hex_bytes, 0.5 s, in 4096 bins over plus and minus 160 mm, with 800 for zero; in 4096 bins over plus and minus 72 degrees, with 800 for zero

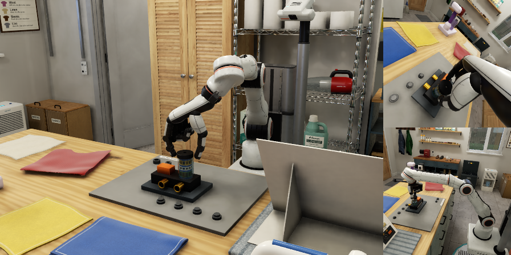R -29 429 1158, 0 100 1, -95 0 31, 36, tips 21 27 176, 22 107 177, 9 61 100, -14 58 88, -31 56 79. Base. Camera 578, -1 29 96, 100 2 0

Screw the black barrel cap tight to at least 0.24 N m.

7F77F980580780335ABB08008008008027FF80D7FC80582480180181D7FD800822800800800
